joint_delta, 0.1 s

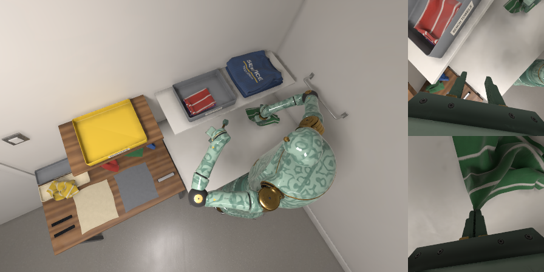R joints 36 69 -82 103 73 -64 97, 285 -393 841, -2 -3 -100, -58 -81 3, 2. L joints 91 41 -71 119 115 -102 18, 434 99 1246, 31 -30 -90, -95 -3 -31, 42. Torso joints 468. Base. Camera 248 556 2344, 19 -35 -92, -79 -61 7

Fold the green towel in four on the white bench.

R521500499548505442474501 L464521522509487538470500 B500500500
